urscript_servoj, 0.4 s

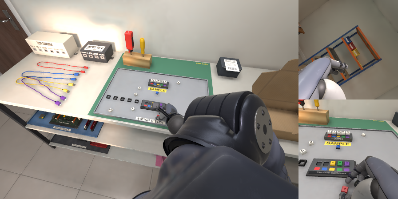R joints -44 12 17 136 -15 -61 96, 302 -406 876, 52 8 -85, 16 -99 0, 11, tips 15 29 124, 15 65 125, 6 44 74, -10 40 65, -21 39 59. L joints 45 22 -9 129 -15 -83 116, 580 296 1396, 96 -24 13, -24 -97 -3, 96, tips 15 12 123, 21 -106 124, 4 -106 125, -13 -107 122, -28 -104 102. Torso joints 773. Base. Head -52 50. Camera 97 -61 1479, 39 -50 -77, -79 -61 0
servoj([-0.7630, 0.2032, 0.2973, 2.3721, -0.2577, -1.0589, 1.6831]) # right
rq_move(227) # right
set_thumb([0.015, 0.029, 0.124]) # right
set_index([0.015, 0.065, 0.125]) # right
set_middle([0.006, 0.044, 0.074]) # right
set_ring([-0.010, 0.040, 0.065]) # right
set_little([-0.021, 0.039, 0.059]) # right
servoj([0.7831, 0.3850, -0.1547, 2.2556, -0.2685, -1.4499, 2.0220]) # left
rq_move(0) # left
set_thumb([0.015, 0.012, 0.123]) # left
set_index([0.021, -0.106, 0.124]) # left
set_middle([0.004, -0.106, 0.125]) # left
set_ring([-0.013, -0.107, 0.122]) # left
set_little([-0.028, -0.104, 0.102]) # left
set_torso([0.773])
set_base([0.000, 0.000, 0.0000])
set_head([-0.9090, 0.8789])

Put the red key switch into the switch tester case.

servoj([-0.7673, 0.2176, 0.2848, 2.3572, -0.2691, -1.0504, 1.7094]) # right
rq_move(255) # right
set_thumb([0.015, 0.037, 0.125]) # right
set_index([0.016, 0.056, 0.126]) # right
